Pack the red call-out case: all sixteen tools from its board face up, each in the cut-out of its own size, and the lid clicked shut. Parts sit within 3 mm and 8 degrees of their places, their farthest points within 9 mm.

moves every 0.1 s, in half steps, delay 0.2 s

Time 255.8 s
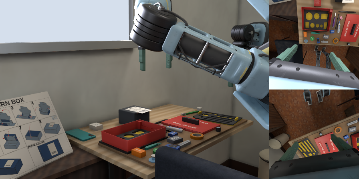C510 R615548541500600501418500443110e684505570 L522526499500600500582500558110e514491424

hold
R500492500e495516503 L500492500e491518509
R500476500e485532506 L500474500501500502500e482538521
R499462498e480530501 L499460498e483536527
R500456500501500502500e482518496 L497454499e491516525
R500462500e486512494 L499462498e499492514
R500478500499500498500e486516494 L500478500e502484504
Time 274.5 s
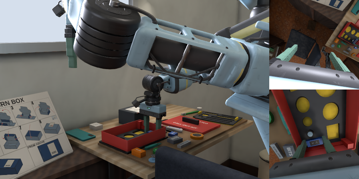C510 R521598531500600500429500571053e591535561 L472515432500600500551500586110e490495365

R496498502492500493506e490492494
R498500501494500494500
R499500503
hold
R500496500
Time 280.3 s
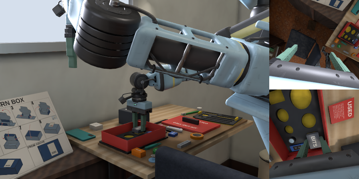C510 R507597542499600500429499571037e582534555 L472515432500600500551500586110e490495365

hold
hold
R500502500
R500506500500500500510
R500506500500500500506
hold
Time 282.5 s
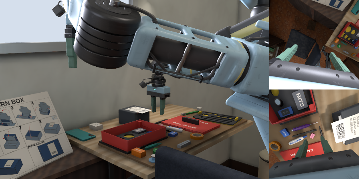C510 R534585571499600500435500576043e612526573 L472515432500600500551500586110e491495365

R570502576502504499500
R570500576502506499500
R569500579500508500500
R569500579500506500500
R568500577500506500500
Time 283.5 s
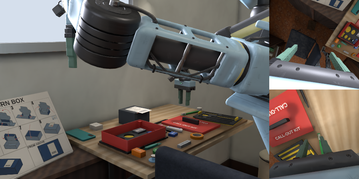C510 R572585613499600499443500582040e639522576 L472515432500600500551500586110e491495365

R571504578500506500500
R568512577500506500500
R558532566502504499500
R546550552502504499500
R528546531
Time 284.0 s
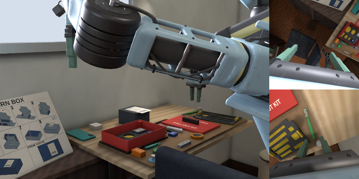C510 R591587634499600500448500586040e640523576 L472515432500600500551500586110e491495365

R510532510
R501516502
hold
hold
R500508500
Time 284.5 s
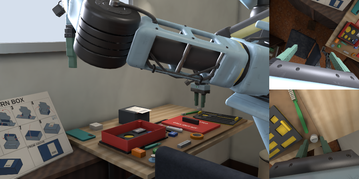C510 R596596639499600500449500586040e636527575 L472515432500600500551500586110e491495365

R501516502
R500520500
R500518500
R500510500
hold
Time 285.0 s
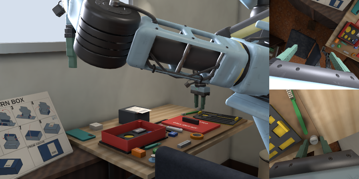C510 R596600639499600500449500586040e635528575 L472515433500600500551500586110e490495365

hold
R500500500500500500485
hold
hold
R500500500500500500497
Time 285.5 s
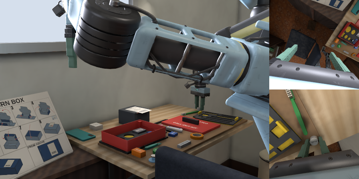C510 R596600639499600500449499586027e635528575 L472515432500600500551500586110e491495365

R499492498
R496478497
R490458485500502500500
R474440464
R463436447500504500500
R456444439500504500500
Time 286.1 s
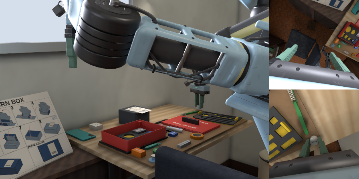C510 R594594637499600500450499587027e640524576 L472515433500600500551500586110e491495365

R454460436500504500500
R453482434498504501500
R453496432498504501500
R455502433497504499500e494494501
R453500434500504500500
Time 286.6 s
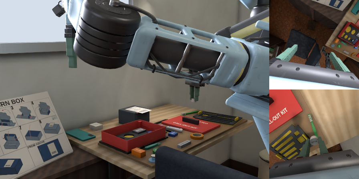C510 R582583620499600501453499588027e645522576 L472515432500600500551500586110e490495365

R453500434500504500500
R453502434498504501500
R453500434498504501500
R453500434500504500500
R453500434500504500500
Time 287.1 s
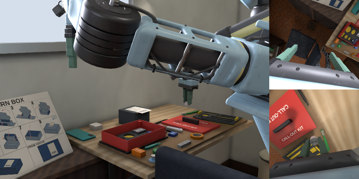C510 R569583602499600500457499590027e641522576 L472515432500600500551500586110e491494365

R453500434
R453500434497504499500
R453500434499504498500
R455500433500504500500e459500499
R453500434500504500500
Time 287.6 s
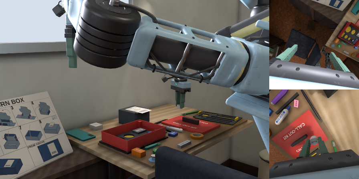C510 R557583584500600500460500592027e631524576 L472515432500600500551500586110e491494365

R453498434500504500500
R453498434498504501500
R453500434498504501500
R453502434500504500500
R454502436500504500500
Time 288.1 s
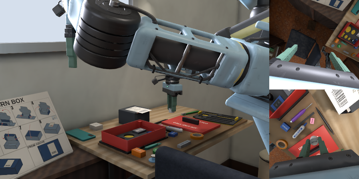C510 R544583566500600500464500593027e619525574 L472515432500600500551500586110e490495365

R456500435500504500500
R453500434500504500500
R453500434500504500500
R453500434500504500500
R454500436501504502500e442498472
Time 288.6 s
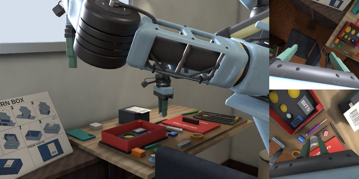C510 R531583548500600500467500594027e603527569 L472515433500600500551500586110e490495365

R453500434501504502500
R453504434500504500500
R455516433500504500500
R457532437500504500500
R460550442500504500500
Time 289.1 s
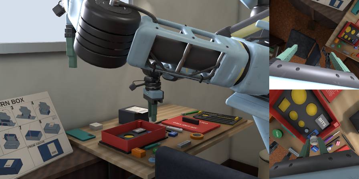C510 R519584530500600501471499596027e587529560 L472515432500600500551500586110e491494365

R470552457
R484540479
R495522496
R500510500
hold
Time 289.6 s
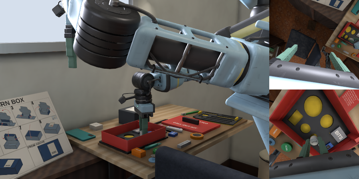C510 R511595519500600501473499596027e579534552 L471515432500600500551500586110e491494365

hold
R500504500
R500508500500502500500
R500512500
R500512500
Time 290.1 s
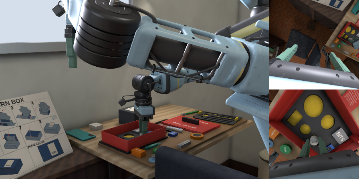C510 R511597519500600501474499596027e579535552 L472515432500600500551500586110e491494365

hold
hold
hold
R500504500
R500508500500500500506
hold
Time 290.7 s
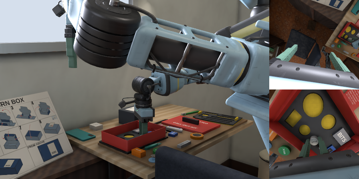C510 R511598519500600501474499597027e579536552 L472515432500600500551500586110e491494365

R500500500
R500484500
R499464498
R502442492500502500500
R508432482500504500511
